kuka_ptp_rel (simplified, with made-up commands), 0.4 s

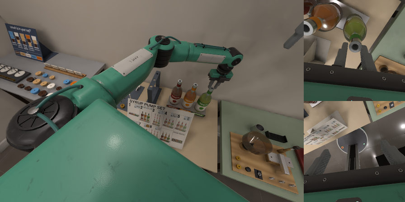R joints 137 33 -103 99 -50 98 -115, 485 -128 710, 0 0 -100, 0 -100 0, 110. L joints 87 4 -101 52 95 -79 78, 735 -2 308, 0 -1 -100, 51 -86 1, 28. Torso joints 766. Base. Head 35 54. Camera 116 40 827, 47 34 -82, 57 -82 0

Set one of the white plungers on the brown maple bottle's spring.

L: PTP_REL {A1 0.49, A2 0.29, A3 0.30, A4 0.57, A5 0.08, A6 -0.51, A7 0.24}
L: GRIP(28.0)
